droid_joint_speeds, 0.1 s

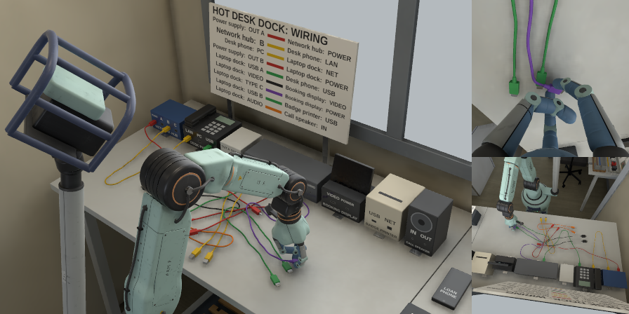R joints 10 0 113 1 51 36, 409 -71 28, 3 -4 -100, 70 -71 5, 21, tips 0 29 102, 11 7 148, -13 7 147. Torso joints 41. Base. Camera -501 -759 1179, 59 56 -58, 65 -76 -7

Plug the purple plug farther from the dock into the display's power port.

[0.00, 0.04, -0.17, 0.00, 0.13, 0.00, 0.96, 0.000, 0.000, 0.000, 0.000, 0.000, 0.000, 0.000, 0.000, 0.000, 0.000, 0.000, 0.000, 0.00]
